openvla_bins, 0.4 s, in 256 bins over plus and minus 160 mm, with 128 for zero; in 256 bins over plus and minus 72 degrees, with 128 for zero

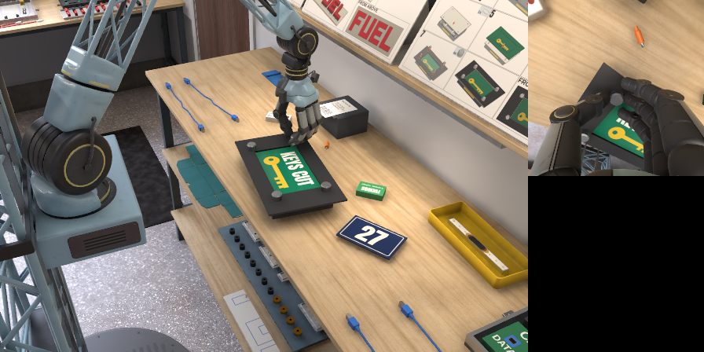R 88 -121 1546, 1 82 58, 76 37 -54, 21, tips 0 -22 176, 30 17 177, 0 22 179, -30 14 177. Camera 869, -2 -82 -57

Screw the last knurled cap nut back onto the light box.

129 128 128 129 189 171 11 128 130 128 128 127 128 128 127 128 128 128 127
